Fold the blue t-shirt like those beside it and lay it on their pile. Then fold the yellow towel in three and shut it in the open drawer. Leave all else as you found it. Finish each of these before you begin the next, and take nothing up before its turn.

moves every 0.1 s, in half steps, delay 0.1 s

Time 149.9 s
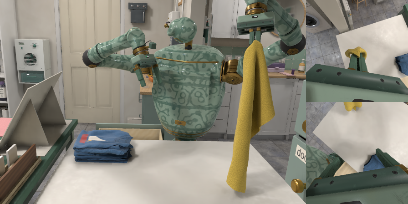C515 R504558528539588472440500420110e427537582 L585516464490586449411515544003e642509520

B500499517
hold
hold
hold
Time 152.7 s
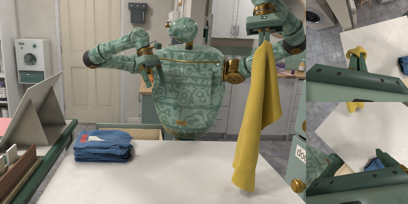C515 R508558526540588473444500417110e429537575 L592515466492586449409515540003e647509526

hold
hold
hold
hold
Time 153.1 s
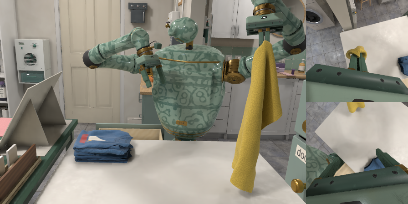C515 R508558526540588473444500417110e429537575 L592515466492586449409515540003e647509526

hold
hold
hold
hold
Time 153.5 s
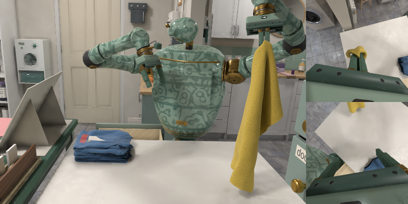C515 R508558526540588473444500417110e429537575 L592515466492586449409515540003e647509526

hold
hold
hold
hold
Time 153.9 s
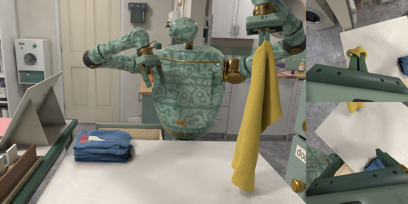C515 R508558526540588473444500417110e429537575 L592515466492586449409515540003e647509526

hold
hold
hold
hold
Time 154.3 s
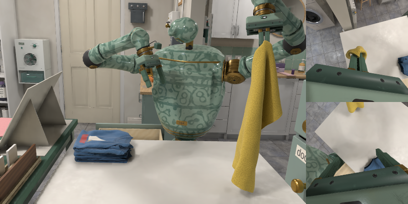C515 R508558526540588473444500417110e429537575 L592515466492586449409515540003e647509526

hold
hold
hold
hold
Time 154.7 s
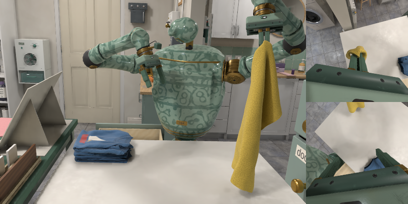C515 R508558526540588473444500417110e429537575 L592515466492586449409515540003e647509526

hold
hold
hold
hold
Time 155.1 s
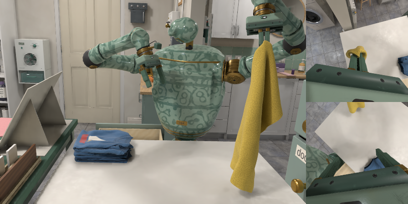C515 R508558526540588473444500417110e429537575 L592515466492586449409515540003e647509526

hold
hold
hold
hold
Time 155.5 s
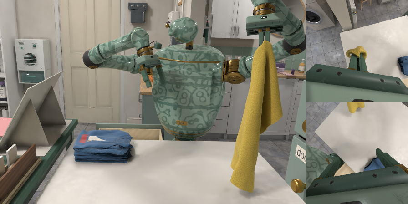C515 R508558526540588473444500417110e429537575 L592515466492586449409515540003e647509526

hold
hold
hold
hold
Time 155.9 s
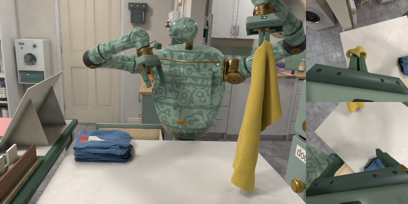C515 R508558526540588473444500417110e429537575 L592515466492586449409515540003e647509526

hold
hold
hold
hold
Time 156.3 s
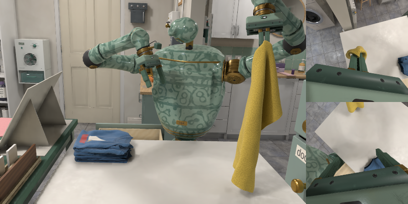C515 R508558526540588473444500417110e429537575 L592515466492586449409515540003e647509526

hold
hold
hold
hold
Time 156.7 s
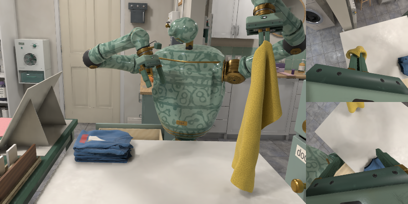C515 R508558526540588473444500417110e429537575 L592515466492586449409515540003e647509526

hold
hold
hold
hold
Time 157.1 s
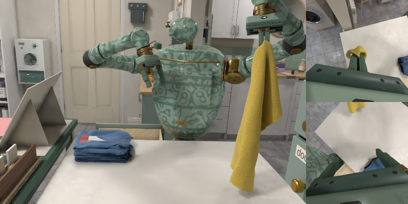C515 R508558526540588473444500417110e429537575 L592515466492586449409515540003e647509526

hold
hold
hold
hold
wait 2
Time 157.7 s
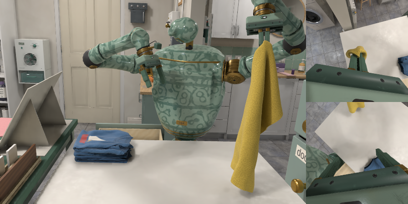C515 R508558526540588473444500417110e429537575 L592515466492586449409515540003e647509526

hold
hold
hold
hold
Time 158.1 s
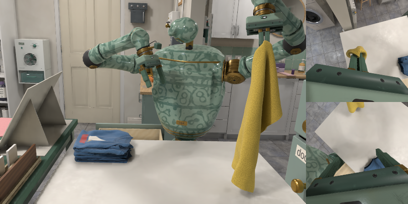C515 R508558526540588473444500417110e429537575 L592515466492586449409515540003e647509526

hold
hold
hold
hold
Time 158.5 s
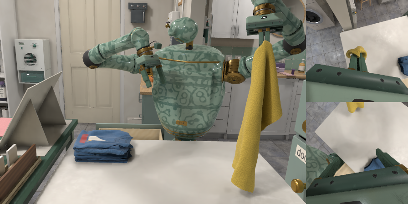C515 R508558526540588473444500417110e429537575 L592515466492586449409515540003e647509526

hold
hold
hold
R506502501498502498500 L500498502500498500500
R514504499 L500498504500494502500
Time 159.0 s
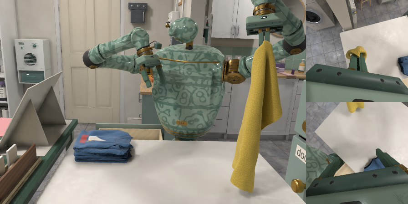C515 R508558526540588473444500417110e429537575 L592515466492586449409515540003e647509526

R524508498496504496500 L497498508502490502500
R530510497495506493500 L499498510502486504500
R537514496493506491500 L497496510502482504500
R541514494491506491500 L497496512501480506500
